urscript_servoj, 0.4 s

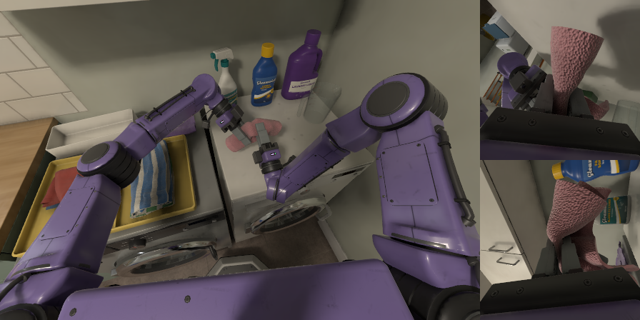R joints 116 13 24 123 -148 -138 114, 534 -109 148, 91 18 37, 36 7 -93, 13. L joints 82 9 100 53 -21 -104 -33, 530 -71 103, -44 -60 -66, 89 -39 -23, 23. Torso joints 705. Base. Head -5 55. Camera 122 -7 560, 57 -5 -82, -9 -100 0
servoj([2.0187, 0.2327, 0.4263, 2.1425, -2.5851, -2.4159, 1.9811]) # right
rq_move(221) # right
servoj([1.4305, 0.1585, 1.7462, 0.9328, -0.3667, -1.8156, -0.5680]) # left
rq_move(192) # left
set_torso([0.705])
set_base([0.000, 0.000, 0.0000])
set_head([-0.0895, 0.9590])

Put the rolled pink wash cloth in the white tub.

servoj([2.0170, 0.2339, 0.4266, 2.1414, -2.5861, -2.4188, 1.9822]) # right
rq_move(227) # right
servoj([1.5429, 0.1439, 1.6260, 0.9538, -0.3298, -1.8731, -0.2823]) # left
rq_move(198) # left
set_base([0.000, 0.000, 0.0006])
